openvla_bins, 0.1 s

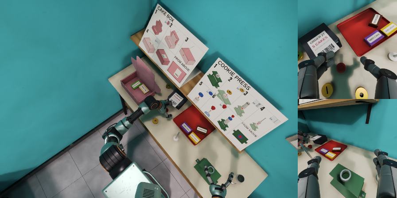R 403 422 1142, 28 -66 69, 95 28 -11, 126, tips 0 -75 146, 12 74 147, -12 74 147. L 152 77 1410, 59 23 78, 5 94 -32, 64, tips 0 41 146, 12 -40 147, -12 -40 146. Base. Camera 2238, 2 -42 -91

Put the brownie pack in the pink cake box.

128 128 128 128 128 128 255 128 128 128 128 128 128 128 128 128 144 138 126 127 132 135 129 128 128 128 128 128 128 128 128 128 128 128 128
